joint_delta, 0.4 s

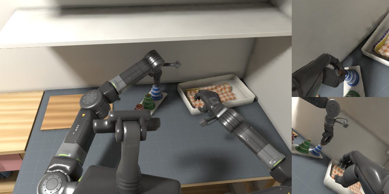R joints 100 67 -71 116 -126 33 -142, 626 -198 106, 54 30 -79, 69 38 61, 30, tips 15 24 124, 21 69 125, 4 69 125, -13 70 122, -28 72 109. L joints 117 1 -74 46 57 -84 49, 747 15 105, 0 0 -100, -99 -12 0, 11, tips 15 -35 124, 24 -60 125, 5 -62 125, -10 -42 56, -22 -42 51. Torso joints 99. Base. Camera -198 -105 855, 73 14 -67, 19 -98 1

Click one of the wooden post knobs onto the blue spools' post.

R500500500500500500500499t500500500i500501500m500500500r500500500l500500500 L495503499507497502504489t502475490i497515494m500514493r499499500l501501501 B500500500
